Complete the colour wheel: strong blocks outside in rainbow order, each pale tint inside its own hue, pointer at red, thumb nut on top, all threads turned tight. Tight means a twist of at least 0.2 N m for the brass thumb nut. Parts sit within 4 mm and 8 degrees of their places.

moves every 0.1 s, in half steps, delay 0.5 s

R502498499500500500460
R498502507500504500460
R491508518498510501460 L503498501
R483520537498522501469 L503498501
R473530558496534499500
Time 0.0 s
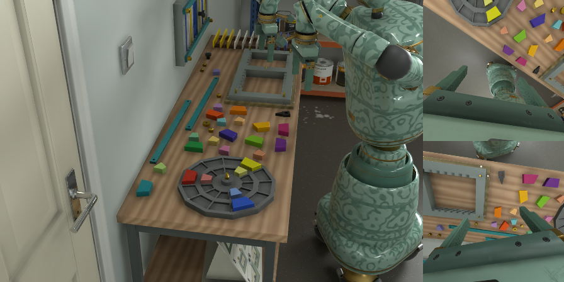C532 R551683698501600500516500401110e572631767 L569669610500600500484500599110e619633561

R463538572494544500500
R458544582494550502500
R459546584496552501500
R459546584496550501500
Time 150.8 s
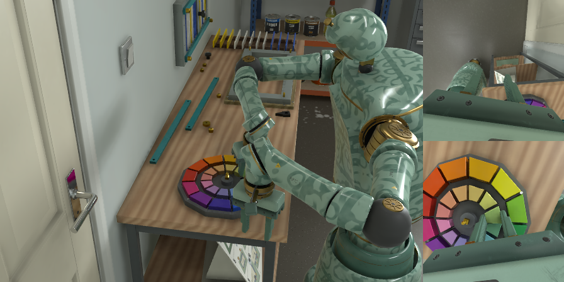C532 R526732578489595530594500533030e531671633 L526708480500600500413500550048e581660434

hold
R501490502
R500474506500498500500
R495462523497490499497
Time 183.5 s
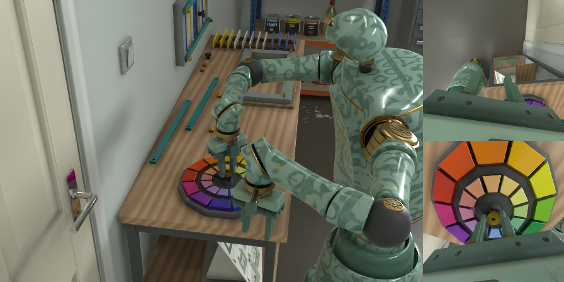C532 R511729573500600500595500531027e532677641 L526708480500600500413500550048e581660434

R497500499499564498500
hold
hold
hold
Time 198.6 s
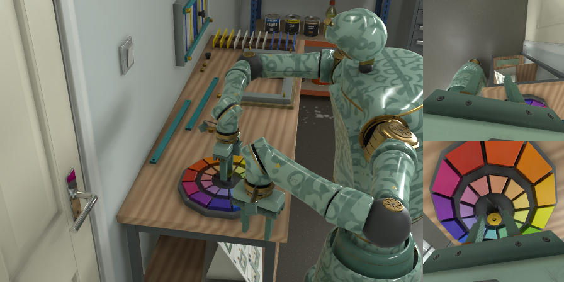C532 R511729573501600501536499593027e531670641 L526708480500600500413500550048e581660434

R499498498500530500500
R501498497500526500500
R501498497498518501500
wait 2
R501498497500516500500
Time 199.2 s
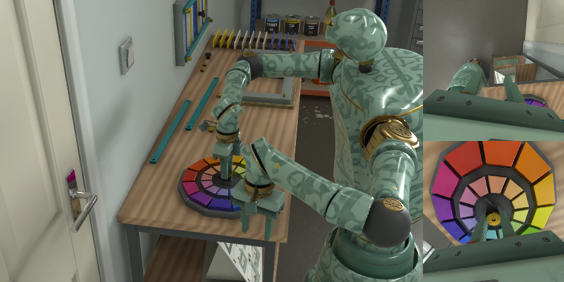C532 R511729573500600501543499590027e531670641 L526708480500600500413500550048e581660434

R501498497500526500500
R501498497497550499500
R501498497497572499500
R501498497500578500500
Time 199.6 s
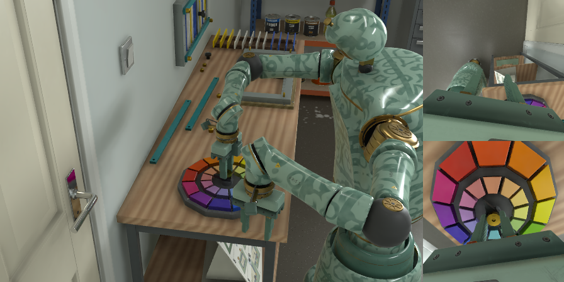C532 R511729573500600501549499587026e531670641 L526708480500600500413500550048e581660434

R501498496500574500500e501526497
R501498496500564500500
R499498498500552500500
R497498499498534501500
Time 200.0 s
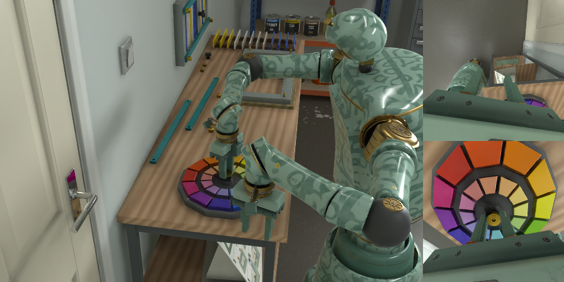C532 R511729573501600501567499574029e532672641 L526708480500600500413500550048e581660434

R497498499498520501500
hold
hold
R497498499500508500520
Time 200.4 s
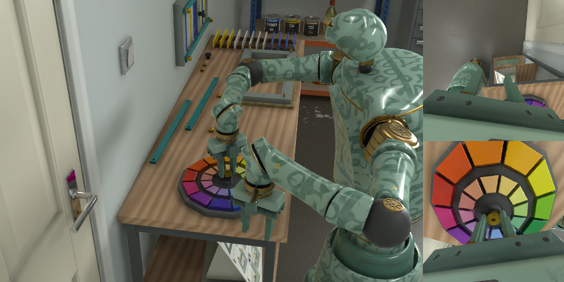C532 R511729573501600501593498536028e532676641 L526708480500600500413500550048e581660434

hold
R499500498
R502500499
R502496499
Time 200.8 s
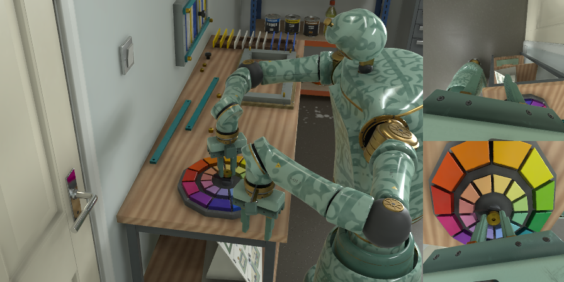C532 R511729573501600501596499527026e532677641 L526708480500600500413500550048e581660434

R502482499
R501464502500500500540
R504438511500500500540
R510418522500500500540
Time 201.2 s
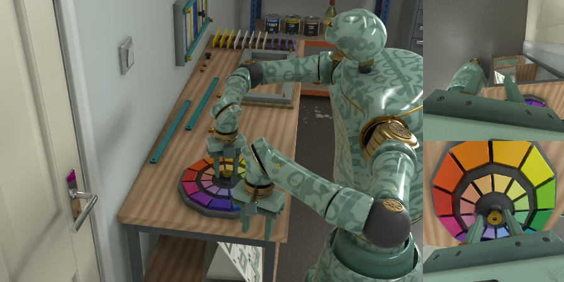C532 R511729572501600501597499524046e532677641 L526708480500600500413500550048e581660434

R518412540500500500527
R524420557
R529446568500500500500
R531472572
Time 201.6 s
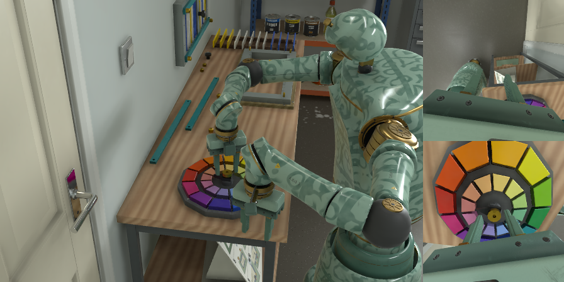C532 R511723573501600501597499524067e531672642 L526708480500600500413500550048e581660434

R531488574
R531496574
R530500570
R527502563
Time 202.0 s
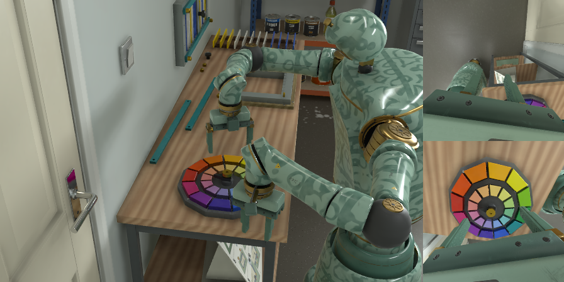C532 R515706582501600500597499523110e534663653 L526708480500600500413500550048e581660434

R520500546502500499500
R514500529
R506500513
R503500503
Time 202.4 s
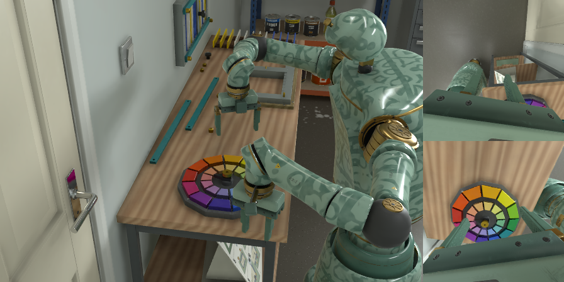C532 R522704598501600500597499524110e541662668 L526708480500600500413500550048e581660434

hold
hold
hold
hold
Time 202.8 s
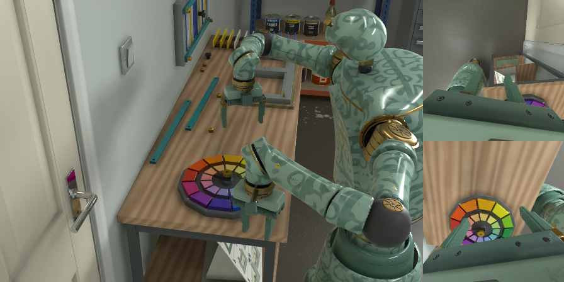C532 R525704607501600500597499524110e545663675 L526708480500600500413500550048e581660434

hold
hold
hold
hold
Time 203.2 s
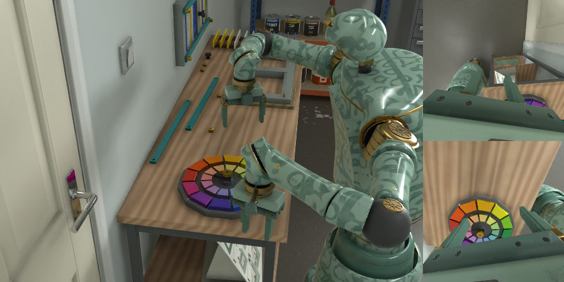C532 R526704607501600501597499524110e545662675 L526708480500600500413500550048e581660434

hold
hold
hold
hold
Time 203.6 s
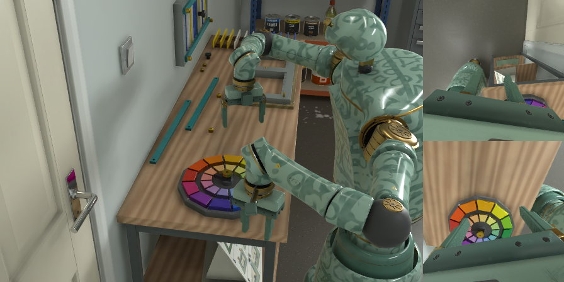C532 R525704607501600501597499524110e545662675 L526708480500600500413500550048e581660434

done
